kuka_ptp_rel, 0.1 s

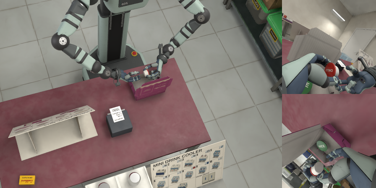R joints 70 51 70 100 7 -22 55, 448 -52 129, 13 98 16, 0 16 -99, 50, tips 12 8 104, 20 70 106, 5 71 105, -8 34 55. L joints 68 35 44 100 -53 9 -32, 453 -3 136, 1 -99 -17, -100 -1 -1, 31, tips 13 -17 104, 20 -61 105, 5 -61 105, -8 -36 48. Torso joints 817. Base. Camera 1289 -558 1876, -37 25 -90, 36 93 11

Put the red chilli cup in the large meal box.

R: PTP_REL {A1 1.62, A2 2.07, A3 -0.87, A4 -0.06, A5 1.04, A6 -2.26, A7 -1.53}
R: GRIP(50.7)
R: SET_thumb({thumb_x 0.1, thumb_y -1.6, thumb_z 0.0})
R: SET_index({index_x 0.0, index_y 2.3, index_z 0.0})
R: SET_middle({middle_x 0.5, middle_y 1.5, middle_z 0.0})
L: PTP_REL {A1 1.55, A2 -0.23, A3 -1.06, A4 -0.80, A5 1.11, A6 -1.94, A7 -1.15}
L: GRIP(16.9)
